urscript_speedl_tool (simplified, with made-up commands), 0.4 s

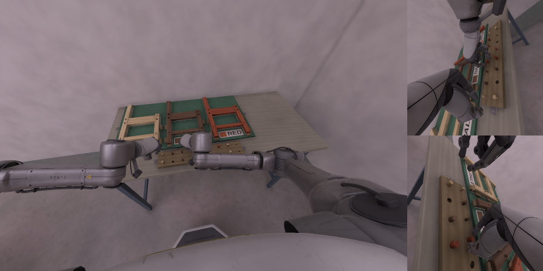R -68 614 420, 18 95 26, -83 0 56, 10, tips 16 32 134, 17 68 136, 7 48 80, -11 43 71. L -236 551 343, -24 95 21, -65 0 -76, 10, tips 15 -32 135, 17 -69 136, 7 -47 80, -10 -43 71. Base. Camera 638, 0 77 64, 100 0 0

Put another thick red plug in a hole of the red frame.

right: speedl(in_tool([0.002, 0.000, 0.007, 0.00, 0.00, 0.00]), a=5)
right: rq_move(232)
right: set_thumb([0.000, 0.000, 0.000])
right: set_index([-0.001, 0.004, -0.001])
right: set_middle([0.000, 0.000, 0.000])
right: set_ring([0.000, 0.000, 0.000])
left: speedl(in_tool([0.006, 0.004, -0.001, 0.01, -0.01, 0.01]), a=5)
left: rq_move(232)
left: set_thumb([0.000, 0.000, 0.000])
left: set_index([0.000, 0.000, 0.000])
left: set_middle([0.000, 0.000, 0.000])
left: set_ring([0.000, 0.000, 0.000])
set_base([0.000, 0.000, 0.000])
